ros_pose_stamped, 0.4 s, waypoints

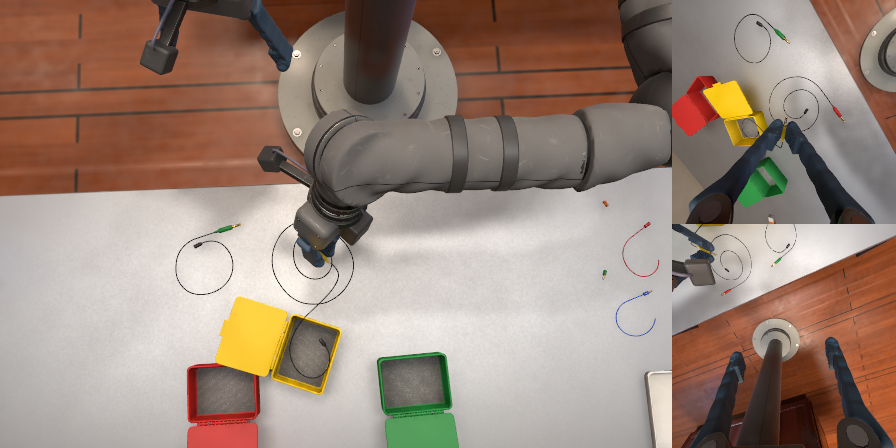R 400 -115 261, 0 0 -100, 11 -99 0, 124. L 588 52 108, 31 -8 -95, -85 42 -31, 5. Camera 670 102 929, -15 -5 -99, -28 96 0
right_pose: {position: {x: 0.3997, y: -0.1151, z: 0.2605}, orientation: {x: -0.998, y: -0.055, z: 0.000, w: 0.001}}
right_gripper: {position: 0.1240}
left_pose: {position: {x: 0.5880, y: 0.0519, z: 0.1076}, orientation: {x: -0.526, y: 0.835, z: -0.117, w: 0.111}}
left_gripper: {position: 0.0049}

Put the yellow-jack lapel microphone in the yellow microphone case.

right_pose: {position: {x: 0.3997, y: -0.1151, z: 0.2606}, orientation: {x: -0.998, y: -0.055, z: 0.000, w: 0.001}}
left_pose: {position: {x: 0.6207, y: 0.0824, z: 0.0876}, orientation: {x: -0.520, y: 0.840, z: -0.113, w: 0.109}}
left_gripper: {position: 0.0000}
